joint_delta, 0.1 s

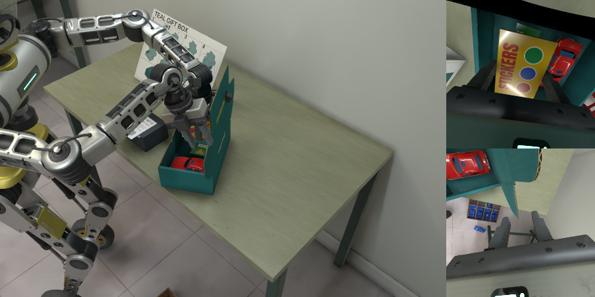R joints 91 16 -72 70 66 -96 -35, 596 -87 1062, 36 -4 -93, 93 -9 36, 40. L joints 93 22 -108 64 101 -76 34, 559 146 896, 0 0 -100, -11 -99 0, 83. Torso joints 406. Base. Camera 747 -854 1818, -8 70 -71, 99 11 -1

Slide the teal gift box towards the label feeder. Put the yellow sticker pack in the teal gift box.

R500501500501500500501500 L456485492468484536488497 B500500500
